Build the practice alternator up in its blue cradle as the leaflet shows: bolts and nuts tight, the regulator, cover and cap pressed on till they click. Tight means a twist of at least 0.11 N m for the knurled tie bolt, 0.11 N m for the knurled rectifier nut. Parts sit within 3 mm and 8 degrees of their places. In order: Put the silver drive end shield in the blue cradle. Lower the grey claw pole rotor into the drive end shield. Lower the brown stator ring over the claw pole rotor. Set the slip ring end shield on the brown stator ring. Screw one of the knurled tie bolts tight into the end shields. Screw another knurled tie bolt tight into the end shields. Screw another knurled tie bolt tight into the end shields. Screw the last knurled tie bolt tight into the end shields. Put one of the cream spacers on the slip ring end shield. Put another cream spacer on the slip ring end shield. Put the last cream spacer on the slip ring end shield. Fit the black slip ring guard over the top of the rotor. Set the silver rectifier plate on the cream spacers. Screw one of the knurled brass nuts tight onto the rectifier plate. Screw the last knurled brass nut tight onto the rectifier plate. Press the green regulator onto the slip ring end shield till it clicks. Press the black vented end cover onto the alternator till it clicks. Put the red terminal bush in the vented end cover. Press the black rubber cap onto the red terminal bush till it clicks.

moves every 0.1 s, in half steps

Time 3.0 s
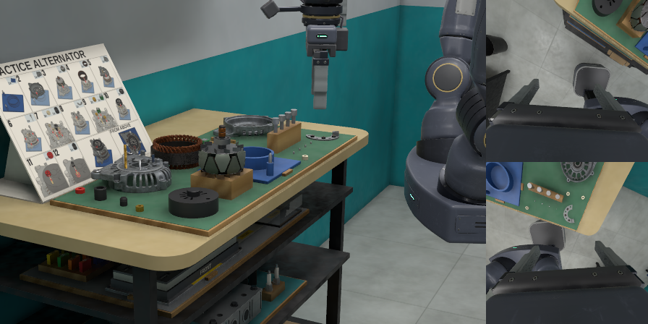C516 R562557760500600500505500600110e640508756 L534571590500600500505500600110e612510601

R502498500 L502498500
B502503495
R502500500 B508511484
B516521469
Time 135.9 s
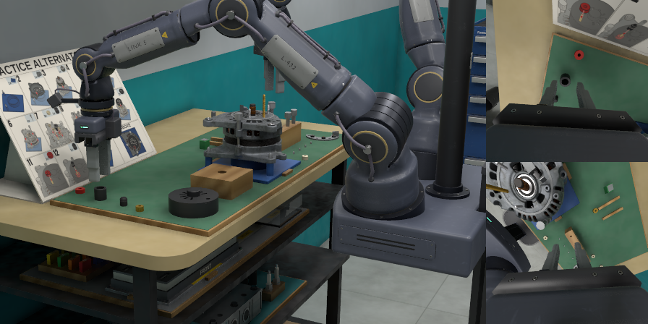C516 R522595729500600500439500579030e596515739 L430621640500600500527500596038e500534618

R545534591500480500500
R540534584502480500500
R535534570502484500500
R524534546500490500500
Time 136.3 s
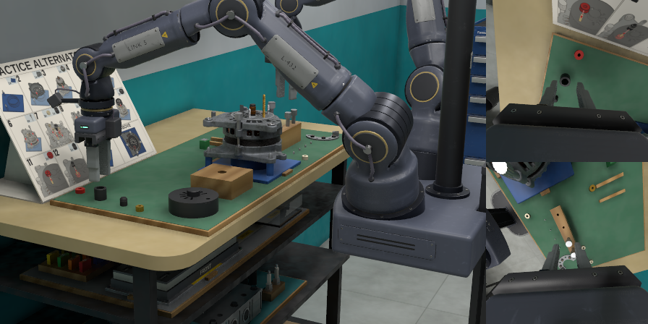C516 R530603746500600500429500570030e603515741 L430621640500600500527500596038e500534618

R513532521500494500500
R505520507
hold
hold
hold
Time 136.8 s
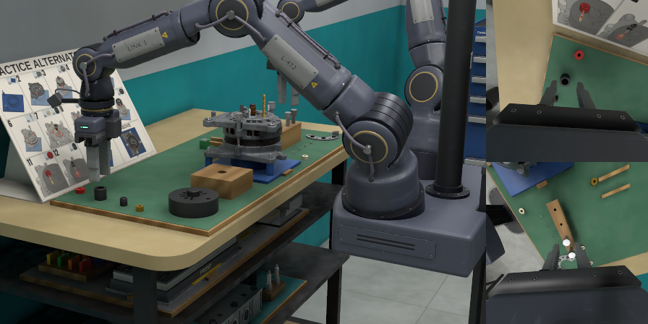C516 R530606748500600500428500569030e602516743 L430621640500600500527500596038e500534618

hold
hold
R502498498
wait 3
R500518498
R500538496
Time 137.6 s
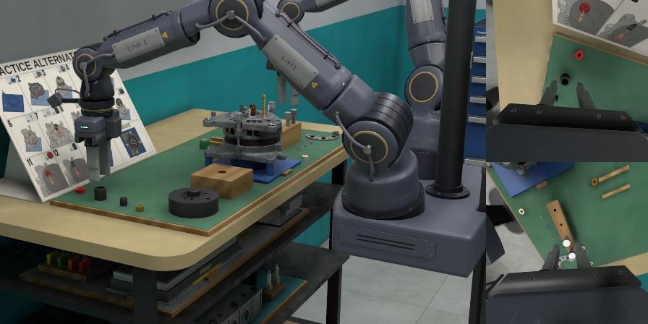C516 R530608747500600500428500569030e602516743 L430621640500600500527500596038e500534618

R502542498
R502534500
R502520500
hold
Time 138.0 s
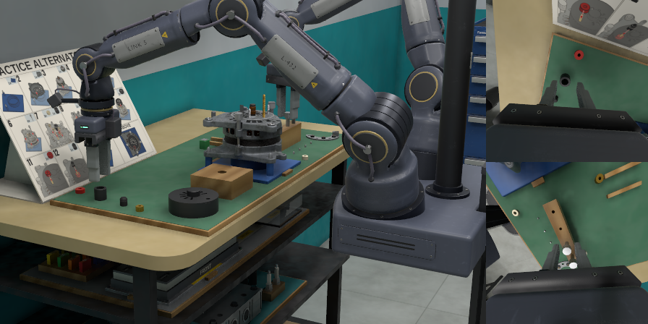C516 R530615747500600500428500569030e599518745 L430621640500600500527500596038e500534618

hold
R502498500500500500470
hold
hold
hold
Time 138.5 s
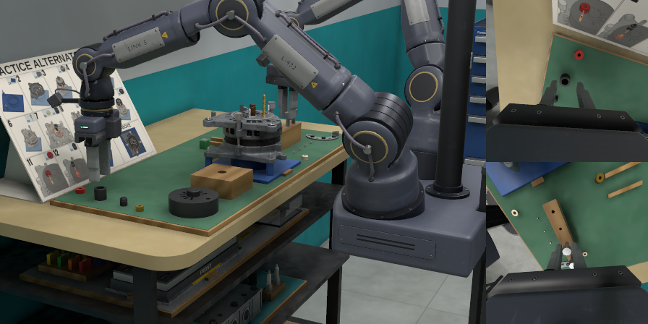C516 R530615747500600500428500569016e599518745 L430621640500600500527500596038e500534618

hold
hold
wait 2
R502476498
R502452498
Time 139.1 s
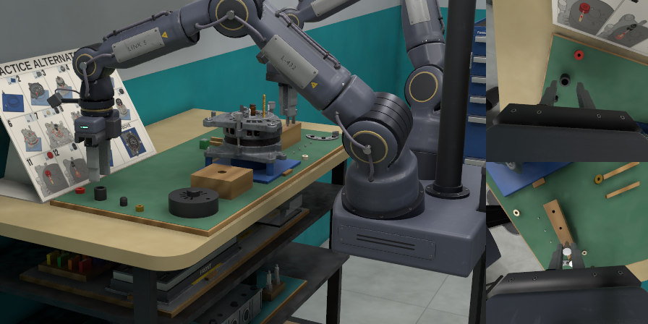C516 R530612747500600500428500569015e599517744 L430621640500600500527500596038e500534618

R502436500
R500432498500498500500
R490430487500484500500
R479440474500464500500
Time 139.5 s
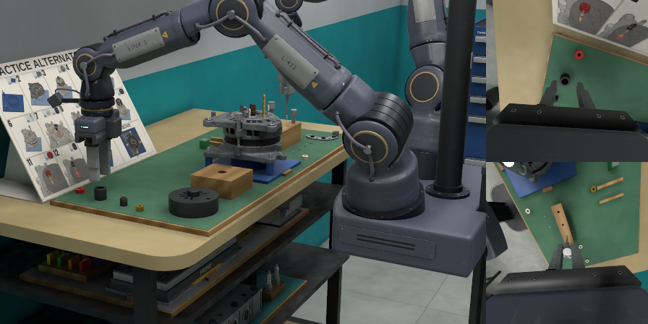C516 R528598745500600500422500563015e603515741 L430621640500600500527500596038e500534618

R460454454500438500500e473510511
R444466436500414500500e450518520
R437474431500404500500e438522517
R435472429500402500500e431524512
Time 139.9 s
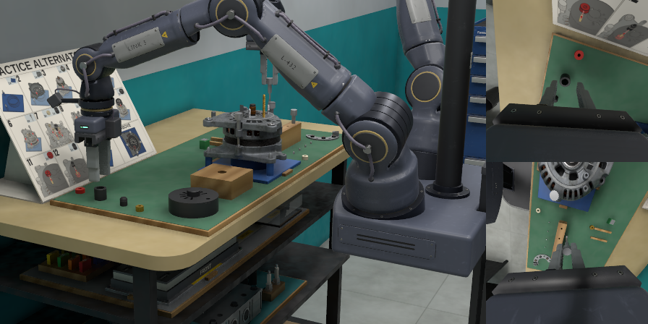C516 R516590732501600500400501504015e595518744 L430622640500600500527500596038e500534618

R437472429500402502500e427528509
R437472427500400502500
R437474429500402500500
R439474431500404500500
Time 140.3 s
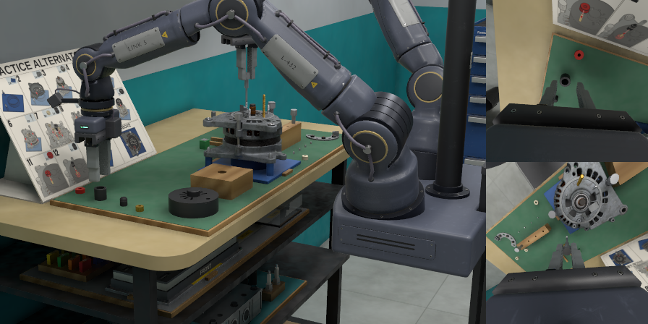C516 R502584717501600500424501435015e578524744 L430621640500600500527500596038e500534618

R446484438500414502500
R456498451498430502500
R472516469498454500500
R490528487500480500500
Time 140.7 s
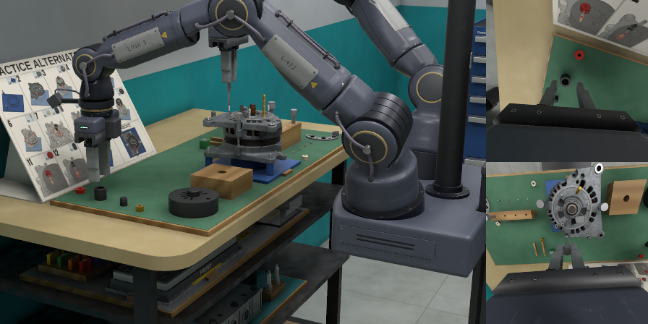C516 R494586708501600500459500409015e565530740 L430622640500600500527500596038e500534618

R502518498
hold
hold
R502500500
hold
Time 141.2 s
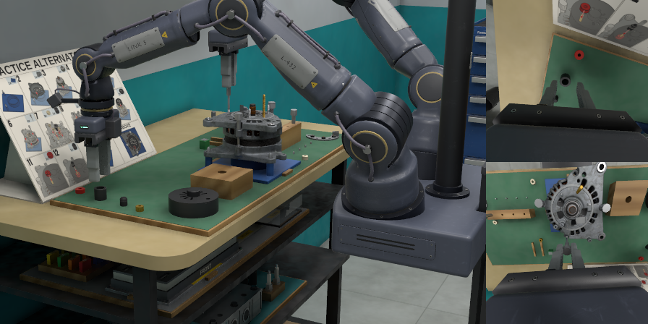C516 R494587707500600500459500409015e565530741 L430621640500600500527500596038e500534618

R502504502
R504508502
R504508502
hold
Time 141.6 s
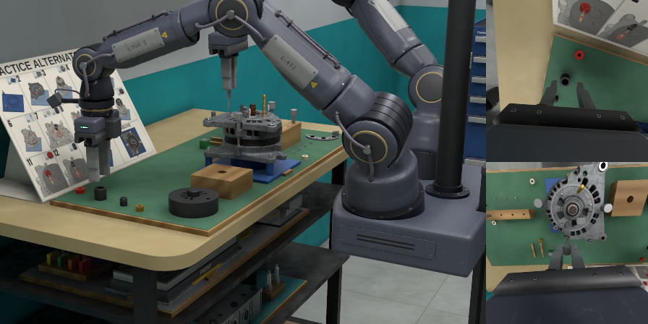C516 R494589708501600500459500409015e565531741 L430622640500600500527500596038e500534618

R502502500
R502502500
R502502502
R502504500
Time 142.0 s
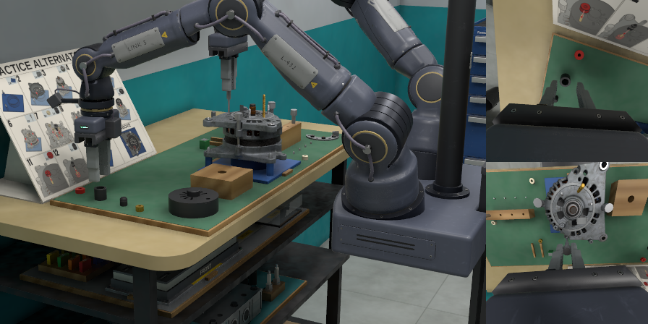C516 R494590708501600500459500409015e565531741 L430622640500600500527500596038e500534618

R504504500
R504504500
R502504500
R502508500
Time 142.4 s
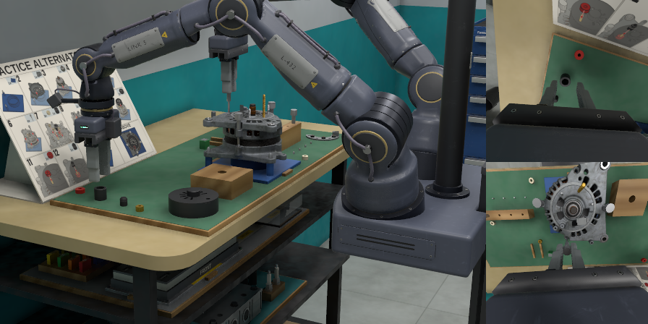C516 R494591708500600500459500409015e565531741 L430621640500600500527500596038e500534618

R502510500
R502510500
R502510500
R504510500
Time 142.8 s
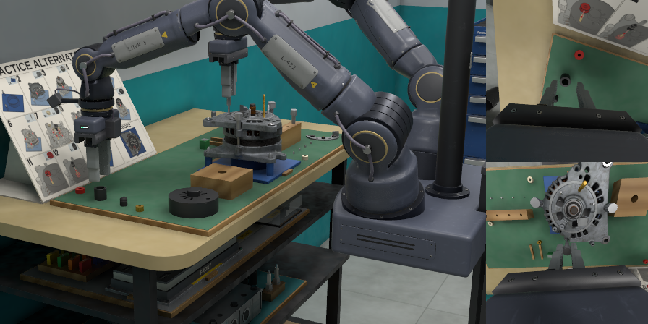C516 R494593708501600500459500409015e564532742 L430621640500600500527500596038e500534618

R502510500
R502510502
R502510500
R502510500
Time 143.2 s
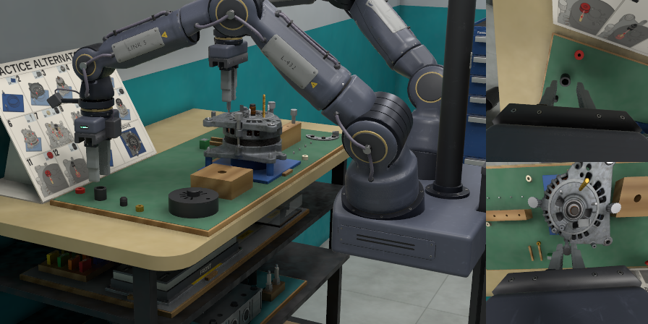C516 R494596708501600500459500409015e564532742 L430622640500600500527500596038e500534618

R502510500
R502510500
R502510500
R502510500
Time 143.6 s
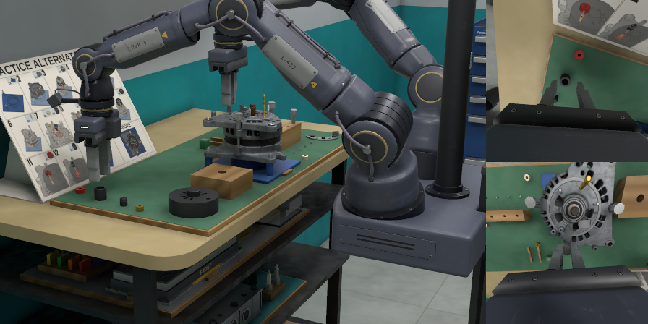C516 R494598708501600500459500409015e564533743 L430621640500600500527500596038e500534618

R502510500
R502510500
R502506498
R502498498
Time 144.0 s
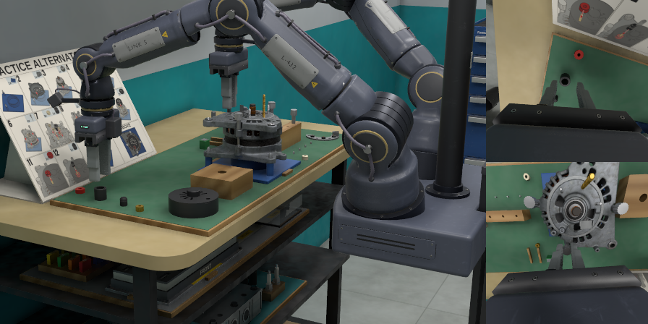C516 R494600708501600500459500409015e563533743 L430621640500600500528500596038e500534618

hold
hold
hold
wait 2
R502500498500546502500
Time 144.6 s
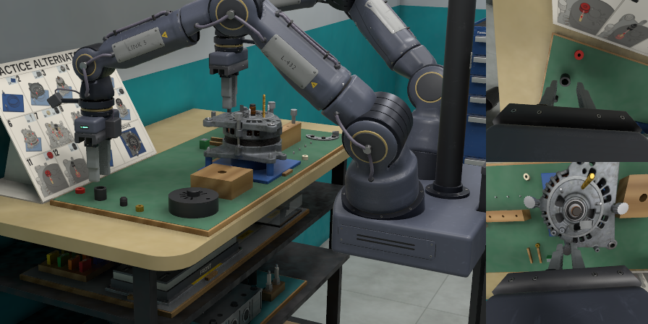C516 R494600708501600500459500409015e564533743 L430621640500600500527500596038e500534618

R500500498500592502500
R500502498500608500500
R500502498500610500500
R502502498500610500500
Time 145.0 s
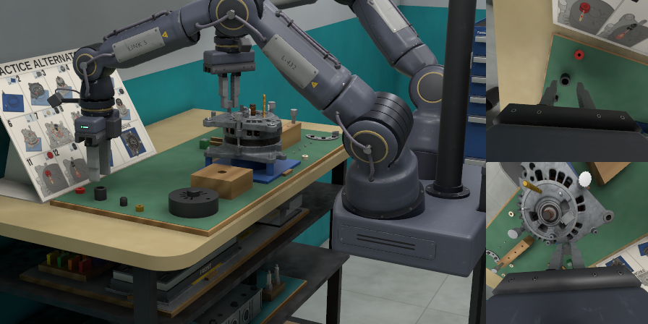C516 R494600708500600500408500460015e565529739 L430621640500600500527500596038e500534618

R502502498500612500500
R502502498500610500500
R502502498500614500500e502488482
R502502500500612500500
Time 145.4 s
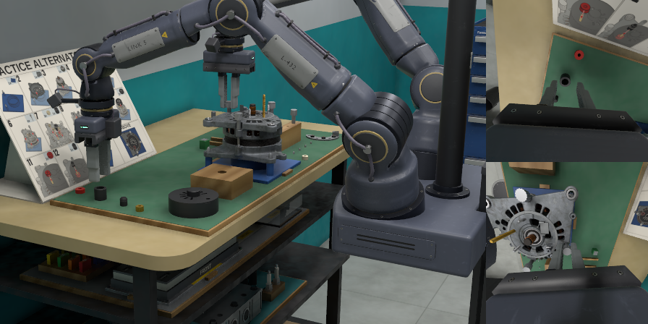C516 R494600708500600500409500542015e566525734 L430621640500600500527500596038e500534618

R502502500500610500500
R502502498500612500500
R504502498500610500500
R504502498500610500500
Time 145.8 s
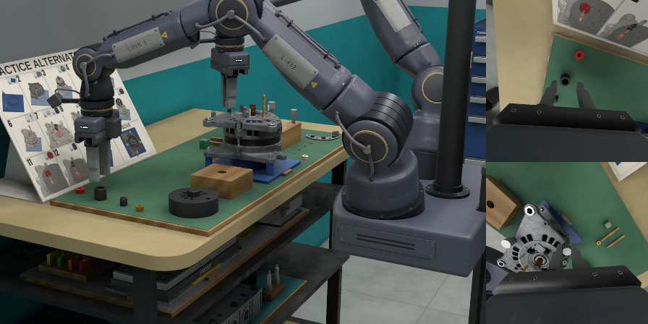C516 R494600708500600500469500595015e567522729 L430622640500600500527500596038e500534618

R504502498500614500500
R504502498500614500500
R504502498500612500500
R504502498500610500500
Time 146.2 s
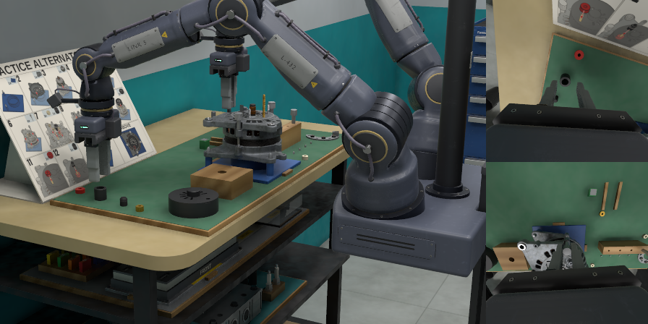C516 R494600708500600500549500587015e568519723 L430621640500600500527500596038e500534618

R504502498500614500500
R504502498500612500500e497496478
R504502496500612500500
R504502496500614500500
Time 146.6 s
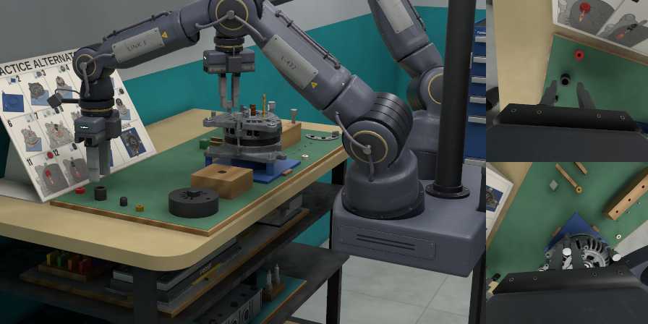C516 R494600708500600501598500522015e568518718 L430622640500600500527500596038e500534618

R502502496500612500500
R502502496500610500500
R502502496500612500500
R502502496500610500500
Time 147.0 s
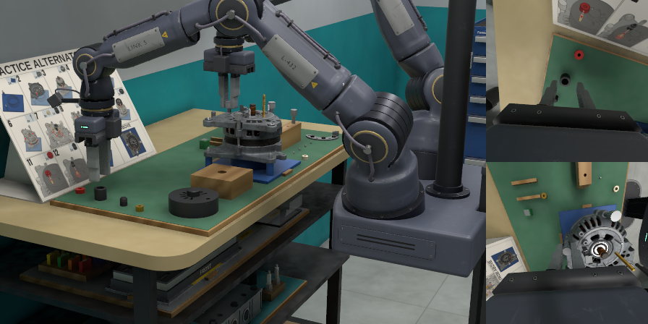C516 R494600708501600500582500442015e568516712 L430621640500600500527500596038e500534618

R502502496500606500514
R502502496500570500507
R502502496500520500500
R502502498500462500500
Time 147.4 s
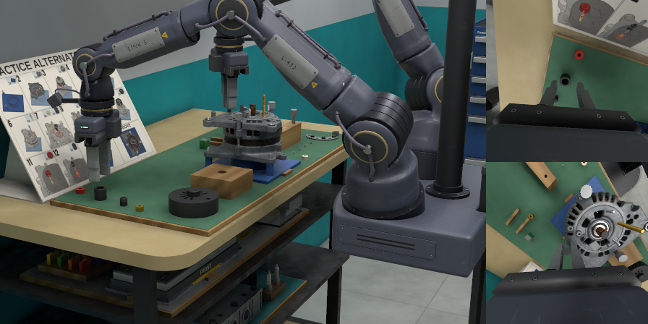C516 R494600708501600500544500410015e568516707 L430621640500600500527500596038e500534618

R502500498500414500500
R502498500500392500500
R502496500498388500500
R502496500498386500500
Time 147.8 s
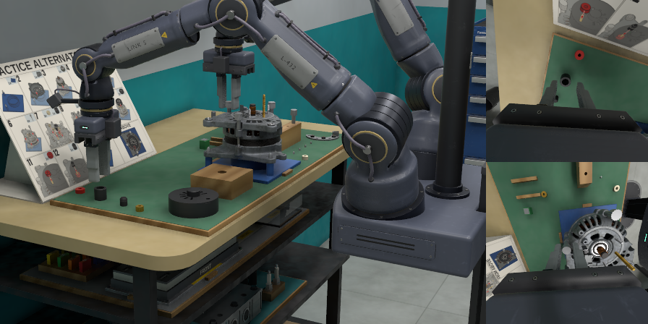C516 R494600708501600500592500462022e568517713 L430622640500600500527500596038e500534618

R502498500500388500500e498508536
R504500500500388500500
R504500502500388500500
R502498502500390500500
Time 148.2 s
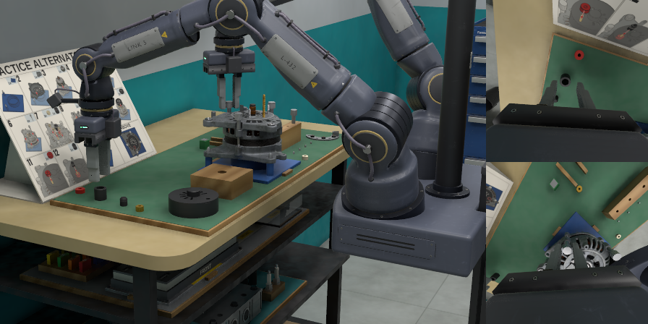C516 R494600708500600501591500542022e568518720 L430621640500600500527500596038e500534618

R502498500500388500500
R502498500500390500500
R502500500500390500500
R502500500500388500500
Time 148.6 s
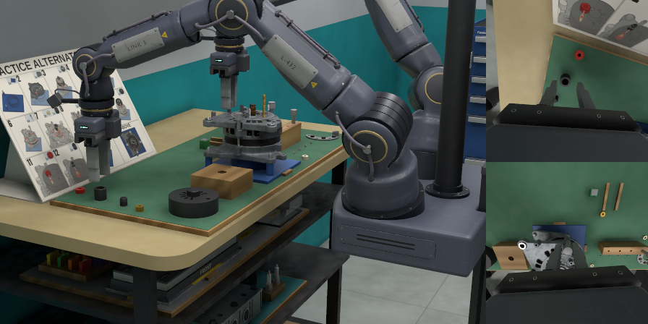C516 R494600708500600501529500596022e568520725 L430622640500600500527500596038e500534618

R504500500500390500500
R504498502500390500500
R502498502500388500500
R502498500500386500500
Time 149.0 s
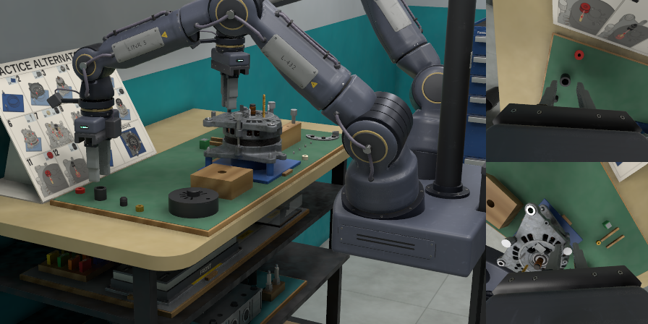C516 R494600708499600500449500586022e567522730 L430621640500600500527500596038e500534618

R502500500500388500500
R502500500500388500500e491522527
R502498500500388500500
R502498500500390500500
